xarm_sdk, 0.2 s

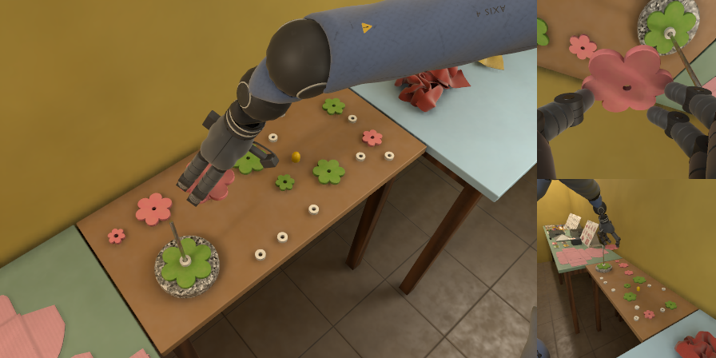R 562 -651 244, 45 -9 -89, 31 95 6, 68, tips 0 -48 177, 15 52 178, -15 35 177. Base. Camera 378 -192 893, 8 -57 -82, -99 -13 0
arm.set_servo_cartesian([561.7, -651.0, 243.6, 175.9, 27.3, 160.2])
arm.set_gripper_position(382)
arm.move_thumb(0.0, -47.7, 176.8)
arm.move_index(15.2, 51.5, 178.2)
arm.move_middle(-15.2, 35.1, 177.1)
base.move(0.0, 0.0, 0.0)

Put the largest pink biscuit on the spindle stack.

arm.set_servo_cartesian([583.5, -609.9, 258.8, 175.9, 27.2, 158.9])
arm.set_gripper_position(301)
arm.move_thumb(0.0, -39.0, 175.6)
arm.move_index(15.2, 39.6, 177.0)
arm.move_middle(-15.2, 35.4, 177.0)
base.move(0.0, -0.1, 0.0)
